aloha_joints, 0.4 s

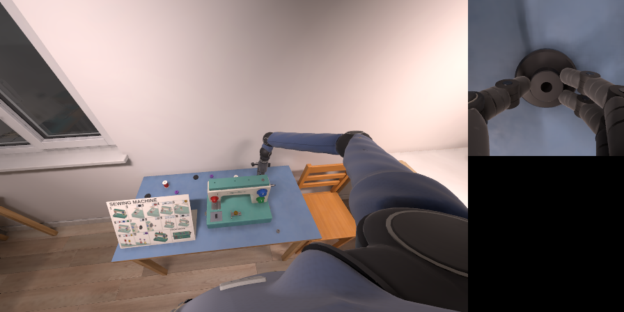R joints 59 50 -88 75 -63 -13 136, 752 -477 780, 0 0 -100, 92 -40 0, 36, tips 0 -31 176, 15 27 178, -15 28 178. Torso joints 927. Base. Head -20 45. Camera 134 -37 1745, 66 -24 -71, -34 -94 0
[1.033, 0.875, -1.534, 1.317, -1.107, -0.232, 2.367, 0.23, 0.000, -0.031, 0.176, 0.015, 0.027, 0.178, -0.015, 0.028, 0.178, 0.927, 0.000, 0.000, 0.000, -0.349, 0.784]

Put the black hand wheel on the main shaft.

[1.034, 0.877, -1.533, 1.320, -1.110, -0.233, 2.368, 0.13, 0.000, -0.014, 0.170, 0.015, 0.014, 0.174, -0.015, 0.015, 0.174, 0.927, 0.000, 0.000, 0.000, -0.349, 0.784]
